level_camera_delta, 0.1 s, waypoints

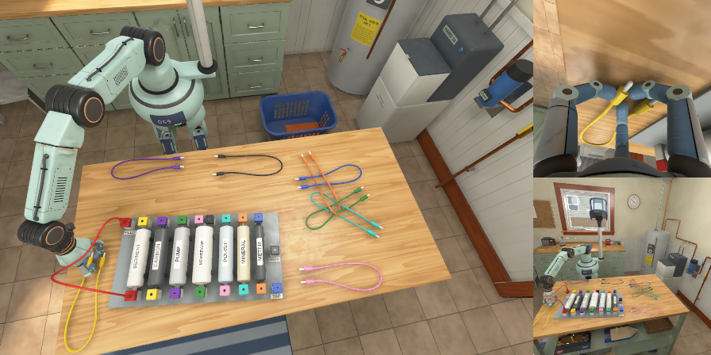R -561 934 120, 0 99 -17, 100 -1 -2, 20, tips 0 -18 133, 15 9 133, -15 9 132. Base. Camera 937, 4 90 44, 100 -4 0

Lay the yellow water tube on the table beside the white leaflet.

R500501499500500500495t500502498i496497497m504498498 B500500500
